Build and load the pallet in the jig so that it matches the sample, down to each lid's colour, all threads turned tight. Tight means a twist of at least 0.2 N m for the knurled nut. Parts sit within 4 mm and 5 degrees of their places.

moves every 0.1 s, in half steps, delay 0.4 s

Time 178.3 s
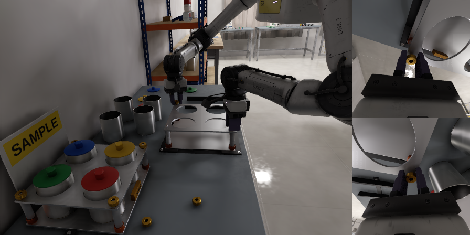C524 R497593493500600500401500484023e534535565 L546593426500600500505500600023e586541355

R502500498500618500500 L500500500500618500500
R502500498498620500500 L500500500500618500500e457470490
R502502498498620500500 L500500500500618500500
R502502498500618500500 L500500500500620500500
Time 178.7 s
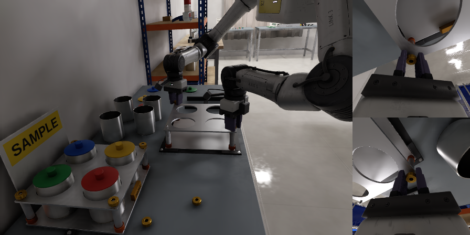C524 R497593493500600500422500563023e540542562 L546593426500600500579500562023e577534351

R502502498500618500500 L500500500500620500500
R502502498498618500500e538530462 L500500500500618500500
R502502498498618500500 L500500500500618500500
R502502498500618500500 L500502500500618500500
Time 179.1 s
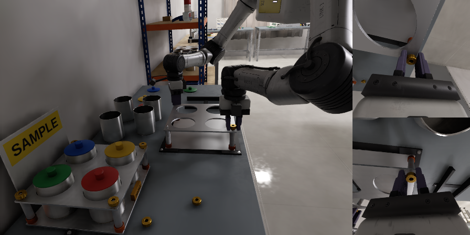C524 R497593493500600500497500600023e549549557 L546593426500600500598500482023e568529350

R500502498500618500500 L500502500500618500500
R500502498500618500500 L500502500500618500500
R500502498500618500500e538518440 L500502500500620500500
R500502498500618502500 L500502500500620500500
